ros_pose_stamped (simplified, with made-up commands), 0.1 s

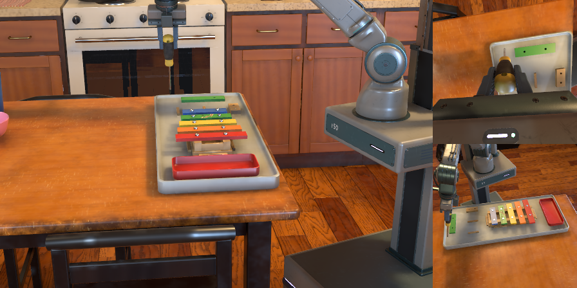R 567 -389 212, -10 -23 -97, -92 38 0, 31. Camera 1243 1421 630, -39 -85 -36, -91 42 -1
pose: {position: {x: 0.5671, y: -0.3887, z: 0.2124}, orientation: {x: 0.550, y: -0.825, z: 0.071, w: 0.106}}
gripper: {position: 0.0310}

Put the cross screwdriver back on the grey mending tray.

pose: {position: {x: 0.5686, y: -0.3846, z: 0.1922}, orientation: {x: 0.551, y: -0.824, z: 0.075, w: 0.109}}
gripper: {position: 0.0000}
